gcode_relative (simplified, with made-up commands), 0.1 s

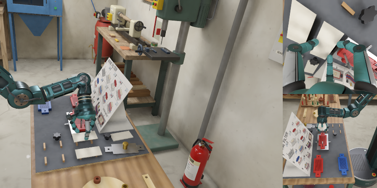R 535 9 67, 0 0 -100, 0 100 0, 54, tips 0 -44 153, 27 15 151, -27 16 151. Base. Camera 304 -897 757, 44 78 -44, 90 -42 14

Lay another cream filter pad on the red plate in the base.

G91 G1 X1.3 Y5.7 Z20.7 A-0.2 B-0.1 C6.1 S39.4
